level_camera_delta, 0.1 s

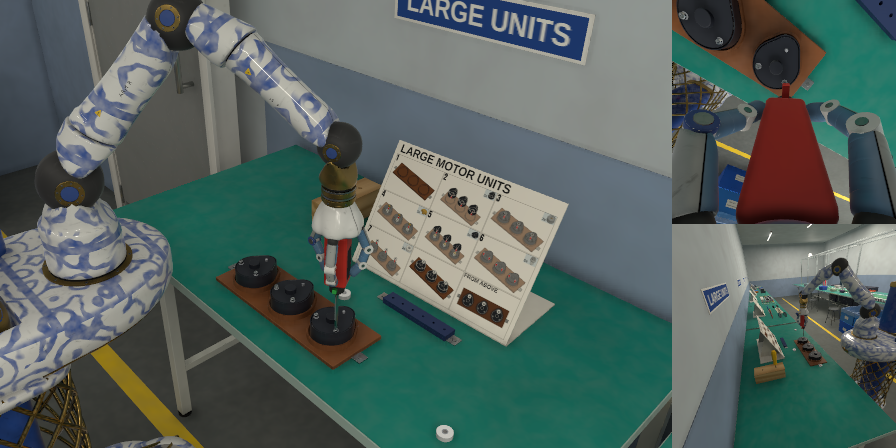R 7 688 981, -1 100 1, 73 1 -68, 39, tips 0 -28 145, 23 18 145, -23 12 145. Base. Camera 871, 0 51 86, 100 -1 0

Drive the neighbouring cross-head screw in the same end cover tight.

R500496500500500500485t500533482i466469471m537485476 B500500500
